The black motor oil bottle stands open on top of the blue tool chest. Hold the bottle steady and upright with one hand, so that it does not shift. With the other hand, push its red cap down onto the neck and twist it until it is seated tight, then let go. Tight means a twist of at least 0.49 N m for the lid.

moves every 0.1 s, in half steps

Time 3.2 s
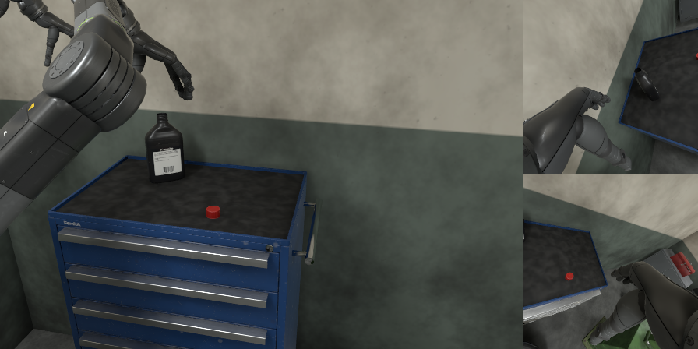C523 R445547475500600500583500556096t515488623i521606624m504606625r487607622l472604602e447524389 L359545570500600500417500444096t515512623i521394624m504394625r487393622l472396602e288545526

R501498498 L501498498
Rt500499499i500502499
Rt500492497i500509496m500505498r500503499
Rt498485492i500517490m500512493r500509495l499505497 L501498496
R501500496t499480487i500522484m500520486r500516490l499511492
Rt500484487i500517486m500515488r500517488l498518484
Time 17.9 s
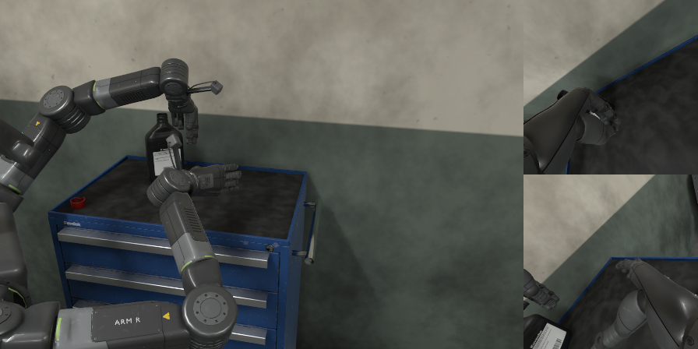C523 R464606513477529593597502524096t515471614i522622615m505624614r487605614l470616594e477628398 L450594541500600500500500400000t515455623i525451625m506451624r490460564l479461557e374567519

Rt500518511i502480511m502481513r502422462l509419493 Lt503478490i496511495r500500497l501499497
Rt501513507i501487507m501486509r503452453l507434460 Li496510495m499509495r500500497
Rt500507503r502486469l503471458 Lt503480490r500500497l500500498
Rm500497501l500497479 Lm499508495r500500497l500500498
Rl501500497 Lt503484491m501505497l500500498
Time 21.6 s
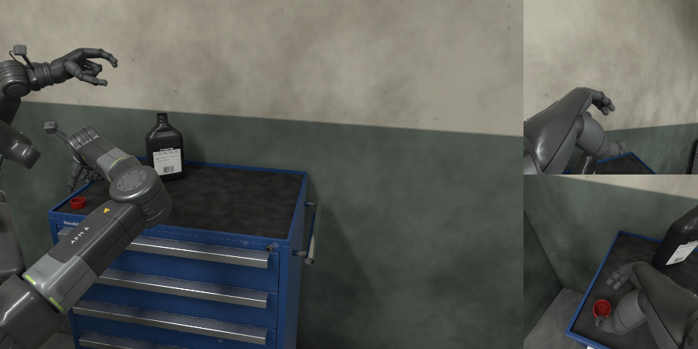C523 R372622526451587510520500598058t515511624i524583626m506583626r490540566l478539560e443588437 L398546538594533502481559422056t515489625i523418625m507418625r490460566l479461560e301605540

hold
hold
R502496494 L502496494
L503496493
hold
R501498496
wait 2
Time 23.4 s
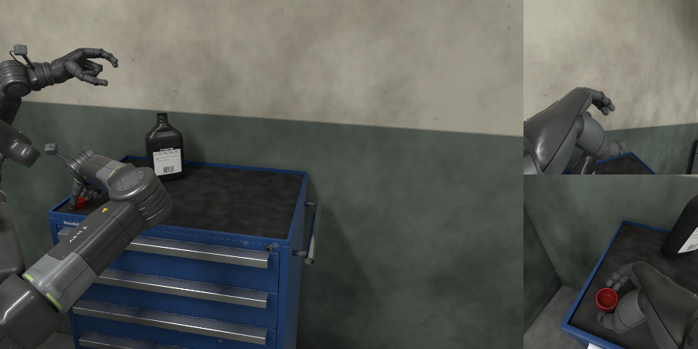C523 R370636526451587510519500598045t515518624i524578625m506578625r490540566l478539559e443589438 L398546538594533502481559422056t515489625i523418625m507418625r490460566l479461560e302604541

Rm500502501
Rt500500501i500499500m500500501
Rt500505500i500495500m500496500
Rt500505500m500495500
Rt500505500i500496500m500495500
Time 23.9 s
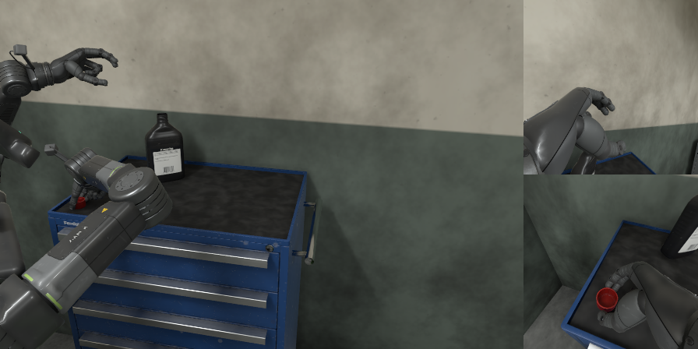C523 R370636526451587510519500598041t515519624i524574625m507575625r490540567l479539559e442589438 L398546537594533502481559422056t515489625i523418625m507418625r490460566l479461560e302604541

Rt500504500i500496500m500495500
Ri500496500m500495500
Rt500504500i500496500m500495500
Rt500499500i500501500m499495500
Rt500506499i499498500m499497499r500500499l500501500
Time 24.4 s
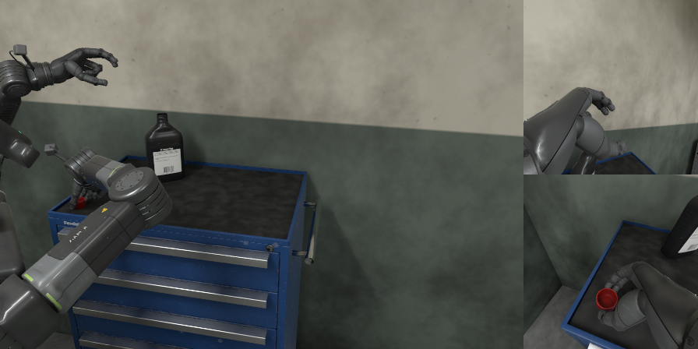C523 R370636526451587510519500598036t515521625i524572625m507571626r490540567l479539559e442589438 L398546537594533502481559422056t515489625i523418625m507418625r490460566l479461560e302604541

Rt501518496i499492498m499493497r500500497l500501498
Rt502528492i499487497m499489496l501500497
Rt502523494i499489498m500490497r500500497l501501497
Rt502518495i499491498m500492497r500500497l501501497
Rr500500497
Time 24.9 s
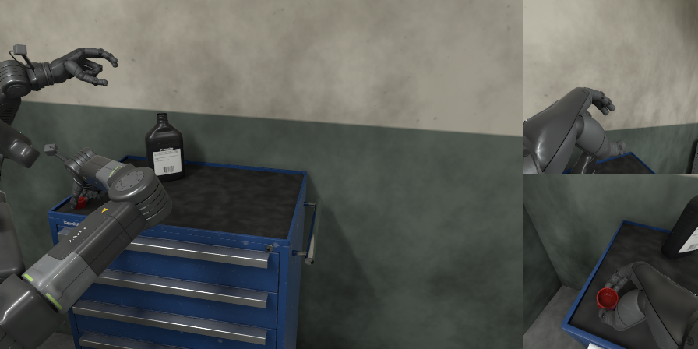C523 R370636526451587510519500598032t515523624i524571625m506570625r490540563l479540556e442589438 L398546537594533502481559422056t515489625i523418625m507418625r490460566l479461560e302604541

Rr500500497l500500498
Rr500500497l500500498
R501496496499500502500
R503488497499500504500t501518495m500492498r500501497l500501498
R508476497500502506500
R514460497497504512500
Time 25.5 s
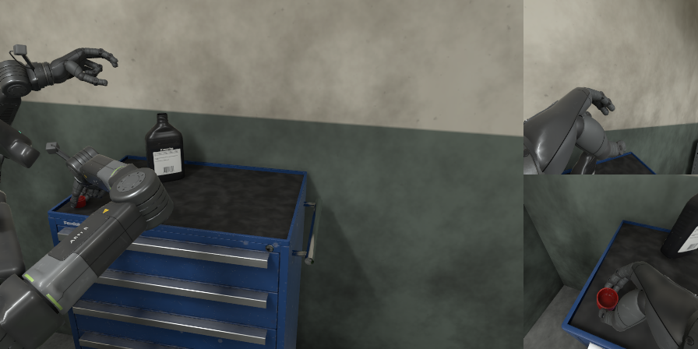C523 R371635526450586509519501598033t515523624i524571625m506570625r490541558l478541552e443589437 L398546537594533502481559422056t515489625i523418625m507418625r490460566l479461560e302604541

R523448496493506517500r500501499l500501499
R530440499490506524500e519500486
R535436503489506528500e517496485
R539438505487508532500m500491497r499501499e517496483
R540440507486508535500e516502487
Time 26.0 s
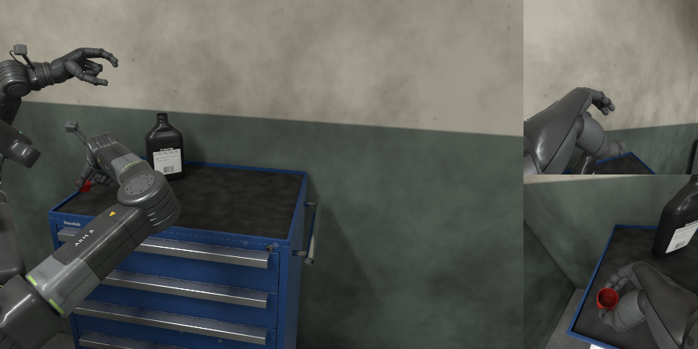C523 R377621526435575506523512597033t515523624i524571625m506571625r490542557l478542551e448589433 L398546537594533502481559422056t515489625i523418625m507418625r490460566l479461560e302604541

R540446507485510537500e515504489
R542444508486510540500e515506489
R540444507485510539500e510502491
R540450507485510539500e511510494
R538448507485510537500e504510500
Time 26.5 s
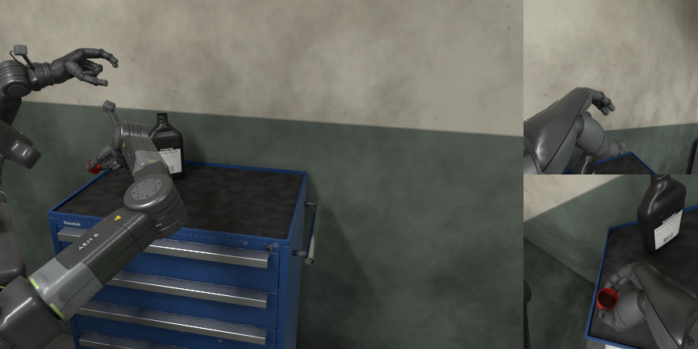C523 R386608528415552505524531592033t515523624i524571625m507570625r490542556l478542551e451590431 L398546537594533502481559422056t515489625i523418625m507418625r490460566l479461560e302605541

R540448507487510538500e510508497
R541448505485510537500e505506498 Le494502498
R540448507485510539500e504508501
R538448507485510539500e504506501
R536448506486510540500e502500501
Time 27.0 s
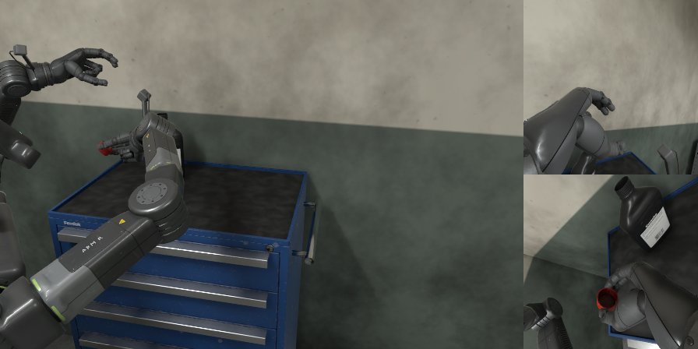C523 R394597530404527508520547586033t515523624i524571625m507570625r490542556l478542551e453592430 L398546537594533502481559422056t515489625i523418625m507418625r490460566l479461560e302605541

R536446506487510538500
R536446506485510537500
R536450506485510537500
R536448506485510539500e499500504
R535448505485510539500e498496499
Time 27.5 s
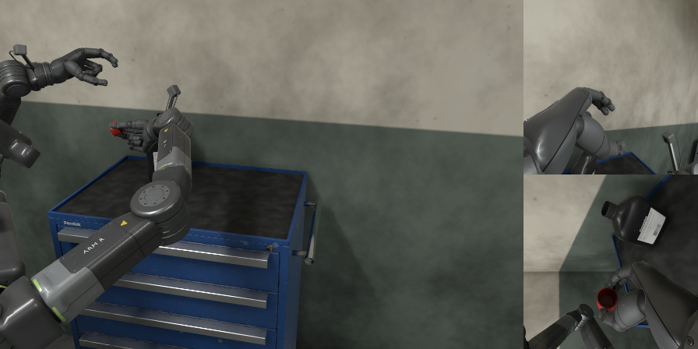C523 R404583533401495515509562578033t515523624i524571625m507570625r490542556l478542551e454592430 L398546538594533502481559422056t515489625i523418625m507418625r490460566l479461560e302605541

R531446504485510539500e497492501
R525444503487510538500
R520442504487510538500
R517442505486510540500
R516442504485510539500
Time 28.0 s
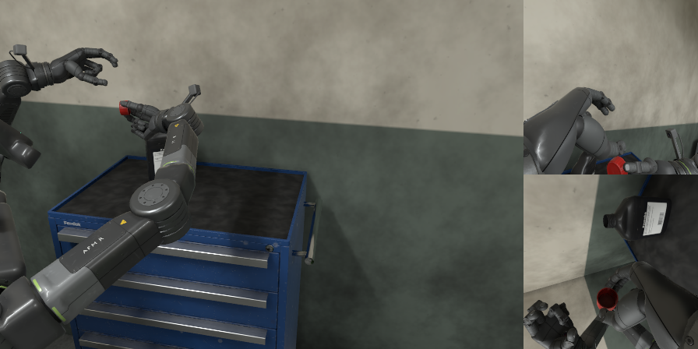C523 R410569535409467525494571570033t515523624i524571625m507570625r490542556l478542551e454591429 L398546537594533502481559422056t515489625i523418625m507418625r490460566l479461560e302605541

R514440503485508539500e494486500 Le496502499
R514440503485510537500e493478497
R512446503487508533500
R510454502489508528500
R508466501494506521500
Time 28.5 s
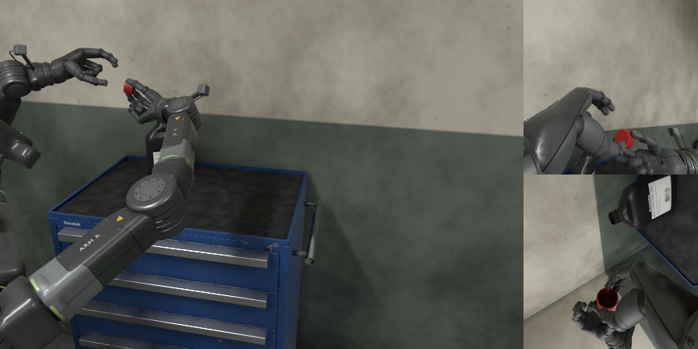C523 R413557537422447535478574564033t515523624i524571625m507570625r490542556l478542551e453588428 L398546537594533502481559422056t515489625i523418625m507418625r490460566l479461560e302605541

R504478500497504514500
hold
hold
R500496496500500500500
hold
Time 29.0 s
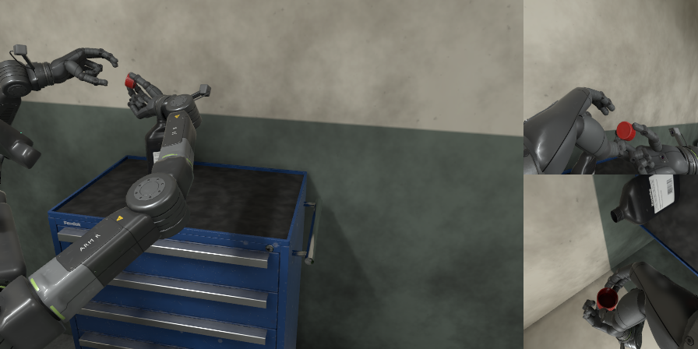C523 R415553538428442538474574562033t515523624i524571625m507570625r490542556l478542551e453588428 L398546538594533502481559422056t515489625i523418625m507418625r490460566l479461560e302604541

Rt503518496i498490498r500501499
L505500498500502500500
L515504500
L532510502501502503500
L545514501500502504500t500499500i500501500m500501500
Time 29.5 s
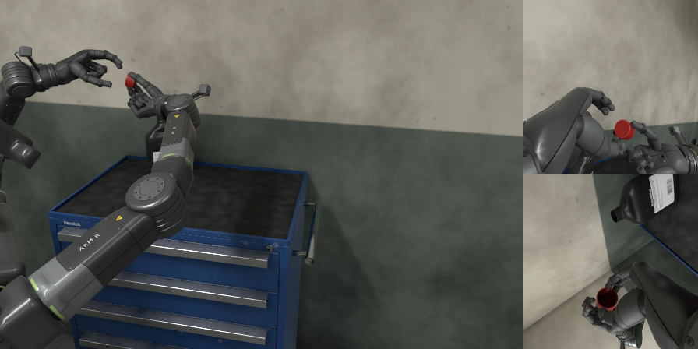C523 R415553538428442538474574562033t516523624i523571625m506570625r490543556l478542551e453588428 L402548538594534501479559422056t515489625i523418625m507418625r490460566l479461560e303604541

R500498496 L549516500
L546516499t500491499i500505500m500504500r500500499l500500499
Rt500518496m500492498 L535512499t500497500i500503500m500503500r499500500l500501500
L525506497t500492499i500504500m500504499r500500499l500500499
L512502496t500502500i501500500m500500501r500500501l500500501
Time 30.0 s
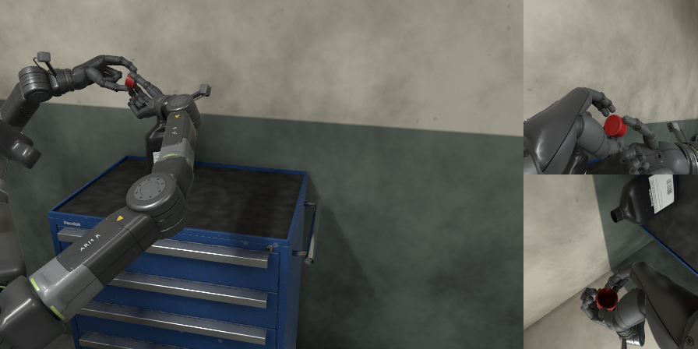C523 R415553538428442538474574562033t515523624i523571625m507570625r490543556l478542551e453588428 L411551538594535500478559422045t515482624i523422625m507422625r490460565l479461559e307602542

Li500499500m500499500
hold
Lt500499500i500501500m500501500
Lt500495500i500505500m500505500
hold
Lt500496500i500505500m500505500
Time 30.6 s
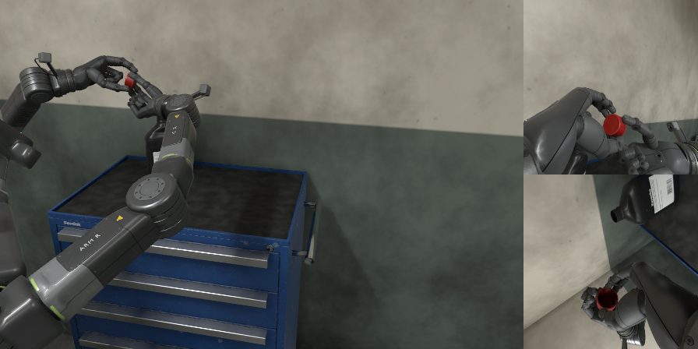C523 R415553538428442538474574562033t515523624i523571625m507570625r490543556l478542551e453588428 L411551538594535500478559422041t515481624i524425625m507425625r490460566l479461560e307602542

Lt500496500i500504500m500505500
Li500504500m500505500
Lt499500500i500504500m500505500
Lt500499500i500501500m500501500
Lt501487497i499505499m500505498r500500498l500500498
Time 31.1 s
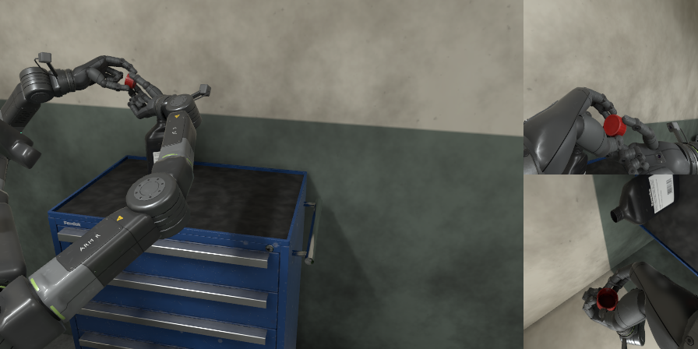C523 R415553538428442538474574562033t515523624i523571625m507570625r490543556l478542551e453588428 L411551538594535500478559422036t515480624i524429625m507430626r490460566l479461560e307602542

Lt502475494i499509498m499509497r500500497l501500497
Lt503471491i499512496m499513495
Li499513497r500500497l501499497
Lt503472492i498515497m500515495r500500497
Ll500500498
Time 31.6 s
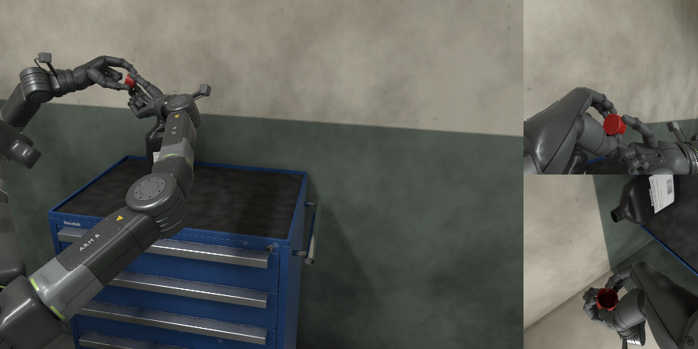C523 R415553538428442538474574562033t515523624i523571625m507570625r490543556l478542551e453588428 L411551538594535500478559422032t515477624i524430625m506430625r490460562l479460556e307602542

Li498515496r500500497l500500498
hold
Rt501512497i499494498m500495498 Lt503472491m499514495r500499497l500499498
R500498496t500503500i500499500m500499500
R501500496t500499500i500501500m500501500 Li498513496r500499498l500499498
R502500494t500499500i500501500m500501500
Rt500498500i500502500m500502500 Lm500513495r500499498l500499498
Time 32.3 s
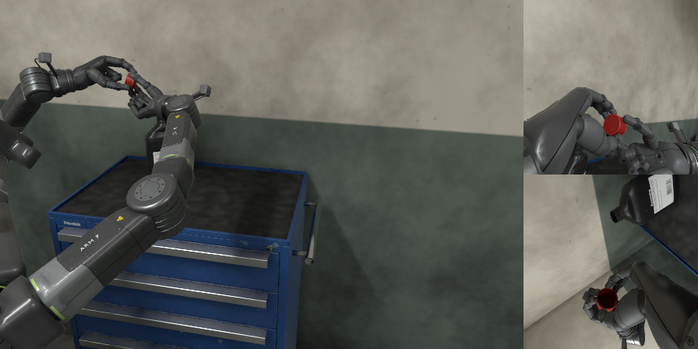C523 R415553537428442538474574562037t515521625i524573625m507572625r490543556l478542551e453588428 L411551538594535500478559422032t515477624i523430625m506431625r490459557l478459552e307602542

R502498494t500498500i500503500m500503500
R504500495t500493500i500507500m500507500r500499502l500499501
R511504494t500489500i500511500m500511500r501497503l501498505 Lt502473491r499499499
R518510492t500490500m500510500r500498506l500499503 L497496497t501480495i499510498m500509497
R530516490501500498500r500499504l501499505 L494494498
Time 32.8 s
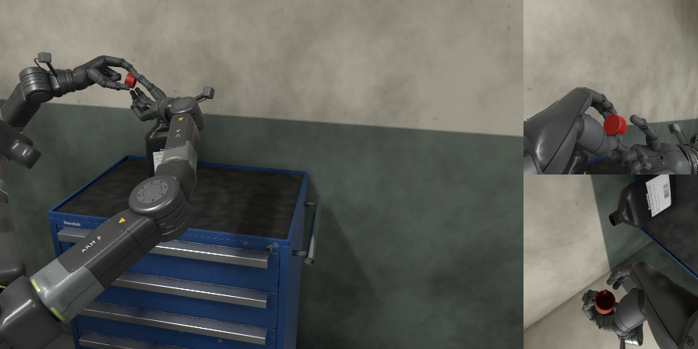C523 R417555537428442538474574562059t515510625i524584625m507584625r490540560l478540555e454589427 L411551538594535500478559422032t515477624i523430625m506430625r490458556l478458551e307602542

R534520490i500502500l501499504 L491492496499500502500r500499500
R527514491501502498500r500500502e510524502
Rr500500502l500499502e508528507
Rr500500502l500500502e503536514
Rr500500502e499538519
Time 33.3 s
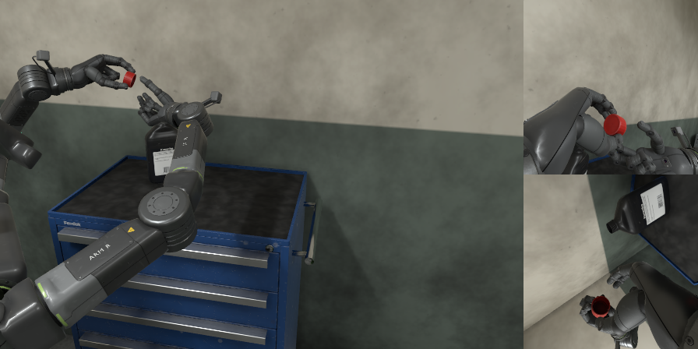C523 R422557536427443538475574563062t515508625i524585625m507585625r490540564l478539559e457594427 L410551538593536500478558422032t515478624i523430625m506430625r490457556l478458551e307602542

R497496497r500500502e496540522
Rr500500502e494538521
Re491536522
R503502497501500498500t500496500i500504500m500504500e491534518 L498498499502498501500
R516516498503504493500t500490500i500510500m500510500e500528506 L492496503498496506500
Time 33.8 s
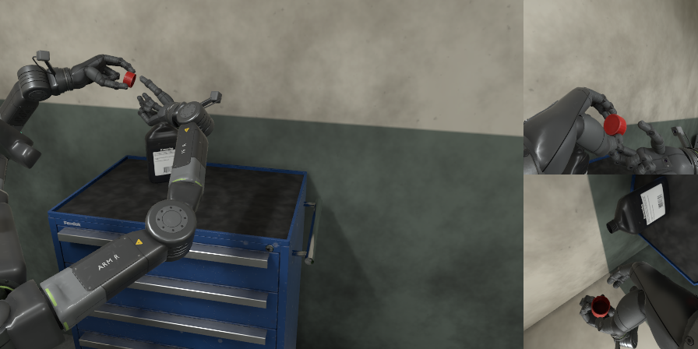C523 R422558536427443539475574563063t515508625i524586625m507585625r490540566l479539560e456603431 L410551539593536500478558422032t515478624i523430625m506430625r490457556l478458551e307602542

R526530500504510484500t500485500i500512500m500515500e510516497 L490496509496492511500
R526538504507514477500t500485499i500512500m500516500 L494498515491488518500
R518540509507518471500 L503504520490484526500
R509540514509520467500i500504500 L510510528486480531500
R504540517510520465500i500503500 L515514532485478533500
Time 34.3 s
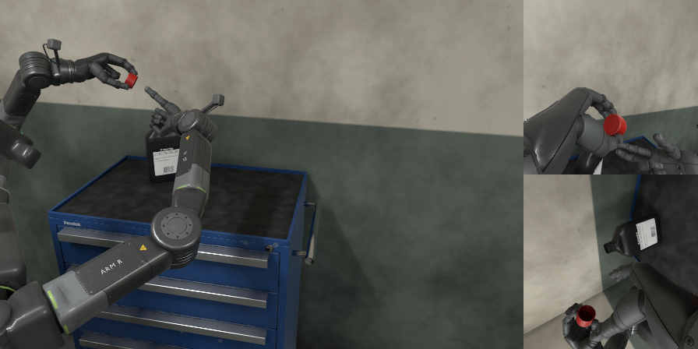C523 R426568539422457546500573568096t515490624i524602625m507604626r490540566l479539560e459606429 L410553545585553507478547415032t515478624i523430625m506430625r490457556l478458551e311596542

R503540519510520465500 L519514533485478533500
R506540517510522465500 L519514533484478535500t501479494i499511497m499510496
R506540517510522465500 L519514533484478535500
R504540517510522465500i500502499 L519514533484476535500
R504540517510520465500 L521514534484476535500m500510497
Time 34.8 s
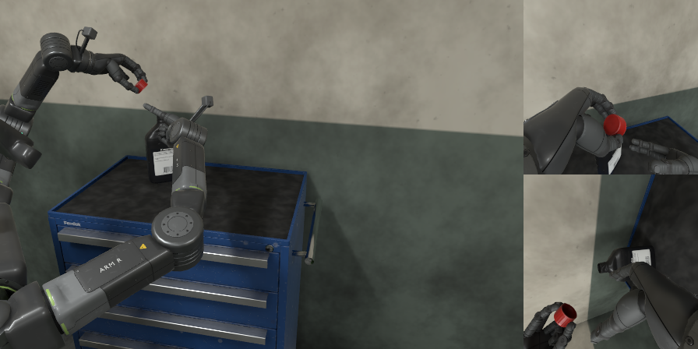C523 R428579544421476557531563571096t515490624i524601626m507605625r490540566l479539560e461604426 L414558553565575512483530406032t515478624i523430625m506431625r490457556l478458551e323586541

R502538516510522465500 L521514534485478533500t501477494
R503540519510522465500 L520516536485478533500
R503540519510522465500 L520516536487478533500t502476493i499512497m500511496e557458482
R504540517507522466500 L521516534487478533500
R502538516509522467500 L519514533485478533500t502474493m500512496
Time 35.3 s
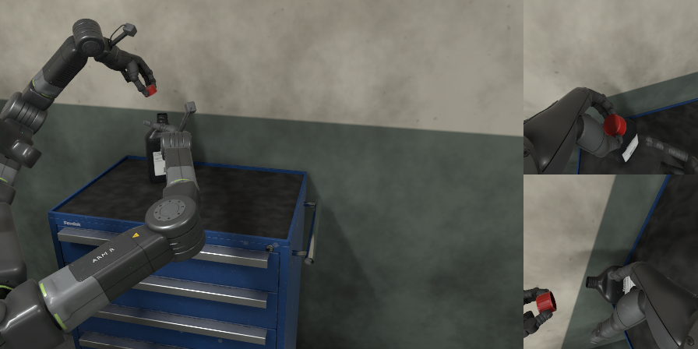C523 R429589550428493569559546566096t515490624i523600626m507605625r490540566l479539560e461597424 L418563562540591512494515401032t515477624i524430625m506430625r490457556l478458551e337576537

R501536513508518469500e472440500 L518514531486480531500t502473492i498513497m500513496
R501534513507516473500e476462506 L516514530489482528500
R501536513507516473500 L516516534489482528500t503472491i498514496m499513495
R499538514508518469500e504552523 L519520540488480530500
R500540515509520467500 L518522542486478531500t502476493i499512497m499512496
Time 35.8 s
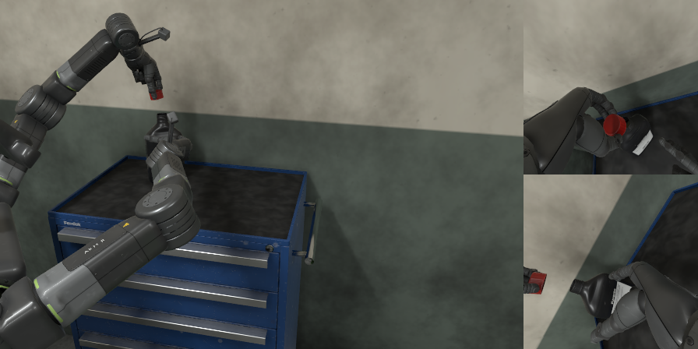C523 R430599554437506578576525559096t515490624i523600626m507605625r490540566l479539560e458592425 L421567571515599505507504400032t515477624i524430625m506431625r490457556l478458551e353570531

R506538517511524466500 L518520537487480527500t503473492i499513497m500513496
R504536517511522468500 L512514529491484522500t503472491i498514496m500513495
R499532514510518470500 L505508519494490515500
R500524511507514477500 L500504511498494510500t502480495i498510498m500509497
R500516506505510483500
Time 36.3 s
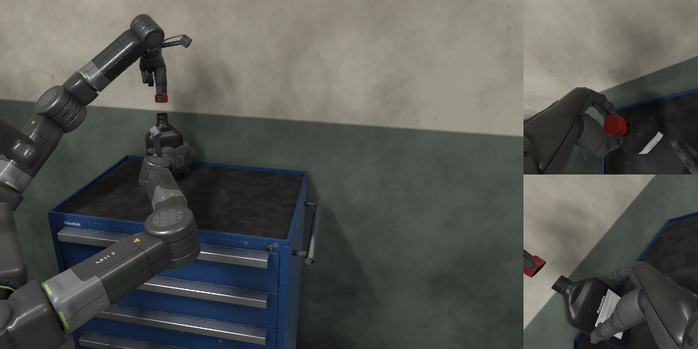C523 R431607558451513586587504549096t515490624i523600626m507605625r490540566l479539560e457606431 L423571577501600499517499401032t515477624i523430625m506430625r490457556l478458551e370568523

R501508503
hold
R499500497
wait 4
Rt500498500i500507498
Rt501492497i500514494m499505497r500500503l500499501
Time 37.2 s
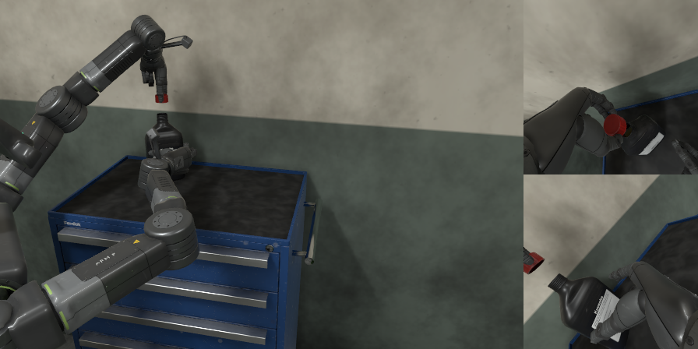C523 R431609559454514587588500547096t515489623i523601626m507605625r490540566l479539560e457608432 L423571577500600500517500401032t515477624i523430626m506430625r490457556l478458551e370568522

Rt499484492i499521489m499513493r498510530l500500517
Rt500479487i498523484m498521486r496548549l496523541
Rt502482486i498519486r495577537l492566537
Rt502489490i499511490m498511492r497574512l488583507
Rt499495495i500505495m499507495r502543493l492560487
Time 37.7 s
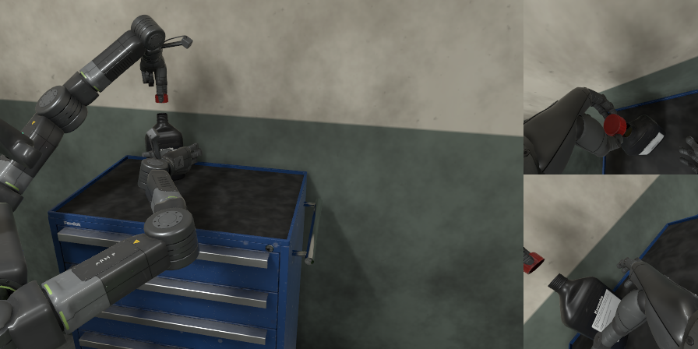C523 R431609559454514587588500547096t516465608i521628610m504626612r485609614l471597604e457608432 L423571577500600500517500401032t515477624i523430626m506430625r490457556l478458551e370568522

Rt499498498r502519493l500524484
Rr502511494l502508491
R497496501i500500499m500501499
R493498508
R485498522
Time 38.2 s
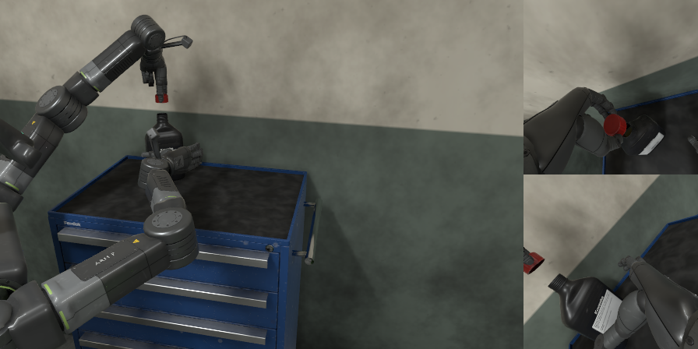C523 R431609560454514588588500547096t515464607i521629607m504630608r488630605l470624585e456608433 L423571577500600500517500401032t515477624i523430626m506430625r490457556l478458551e370568522

R477498536l500501499
R473496545
R470496548t500501500m500499500r500499501l500499501
R472496545t500504504i500497503m500497503r500495504l501496505
R474496539t500507504m500497501
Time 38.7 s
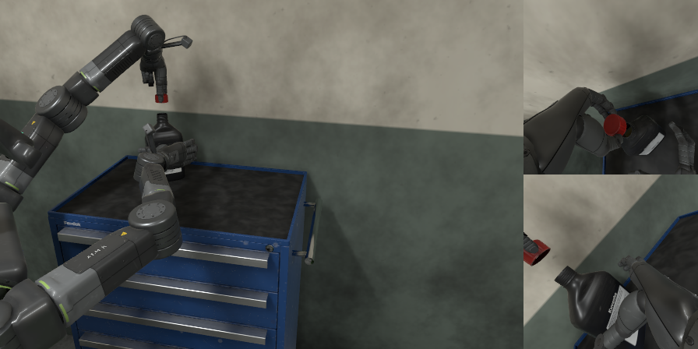C523 R426609570453514587588500547096t516464606i521629607m504630608r488630605l470624584e445608442 L423571577500600500517500401032t515477624i523430626m506430625r490457556l478458551e370568522

R480496529t500502502i500498502m500498502r500498502l500499501
R486498518t500502502i500498502m500498501r500499501l500499501
R494498509t500511507i499493504m500496502
Rt500500501i500499500m500500501l500501499
Rt500506504i500495503m500498502
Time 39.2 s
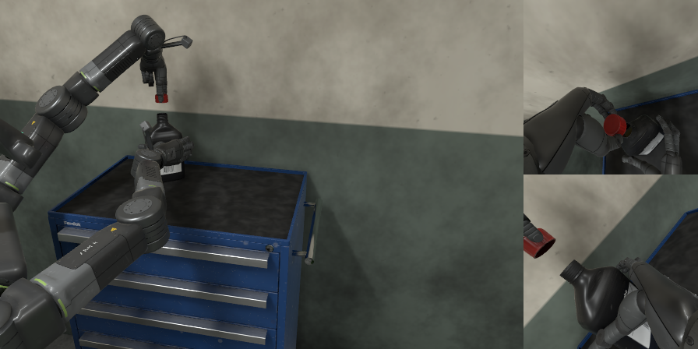C523 R423609576454514587588500547096t516474614i521622612m504625612r488626608l471620590e439608446 L423571577500600500517500401032t515477624i523430626m506430625r490457556l478458551e370568522

Rt500495498i500502500m500500502r500499501l500501499
Rt500501501i500498503m500495504r500495504l501495505
Ri500497503m500495504l501495505
Rt500503501i500494504m500495504r500495504l501495505
Rt500502501i500494504m500495503r500495504l501496504
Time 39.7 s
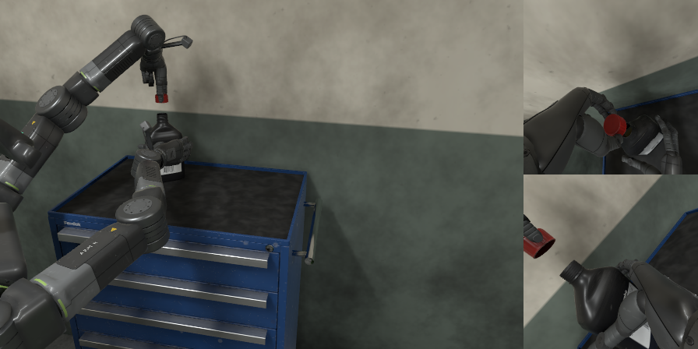C523 R423609576454514587588500547096t516473614i521621615m504621616r488622612l471617593e439608446 L423571577500600500517500401032t515477624i523430626m506430625r490457556l478458551e370568522

Ri500495504m500495504r500495504l500496504
Ri500495503m500495503r500494504l500495504
Rt499501500i500496502m500495503r500494504l500495504
Rt499503502i500499500m500495503r500494503l500495504
Rt500504503m500495503r500494503l500493505
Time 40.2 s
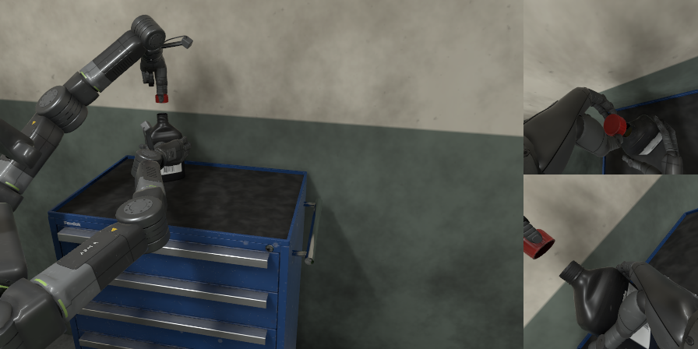C523 R423609576454514588588500547096t515475615i521615619m504614621r488614618l472609599e439608446 L423571577500600500517500401032t515477624i523430626m506430625r490457556l478458551e370568522

R495496496503500499500t500504503m500501500r500494503
Rt500504502m500501499r499500500
Rt500504502r500501499
Rt500505503
Rt500504503
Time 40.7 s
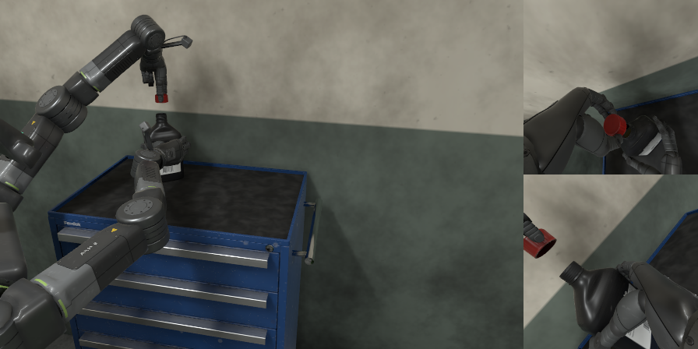C523 R423609576454514588588499547096t515482620i521615619m504614621r487612619l472602603e439609446 L423571577500600500517500401032t515477624i523430626m506430625r490457556l478458551e370568522

Rt500504502l500504498
Rt500516504i500492503m500495501r500498501
Rt501532505i500485505m500491502r500496501l500504498
Rt501541503i499480506m500488502r500494502
Rm500488502r500493502
